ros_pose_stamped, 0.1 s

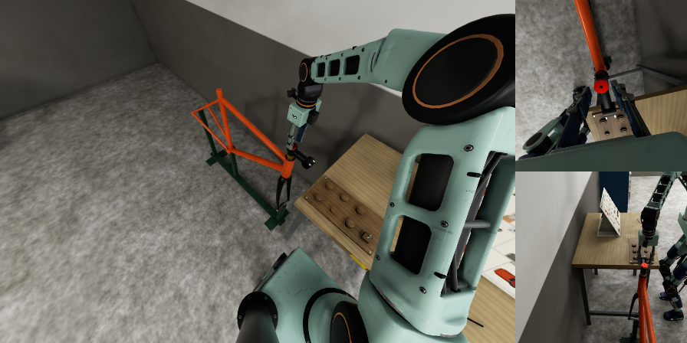R 407 430 155, -1 1 -100, 100 -1 -1, 47. Base. Camera -33 185 684, 36 39 -85, 73 -68 0
pose: {position: {x: 0.4074, y: 0.4303, z: 0.1546}, orientation: {x: -0.711, y: -0.703, z: -0.001, w: 0.005}}
gripper: {position: 0.0469}
base: {forward: 0.0000, left: 0.0000, turn_left: 0.000}

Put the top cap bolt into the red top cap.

pose: {position: {x: 0.4056, y: 0.4197, z: 0.1856}, orientation: {x: -0.711, y: -0.703, z: 0.003, w: 0.005}}
gripper: {position: 0.0259}
base: {forward: -0.0002, left: -0.0002, turn_left: 0.000}
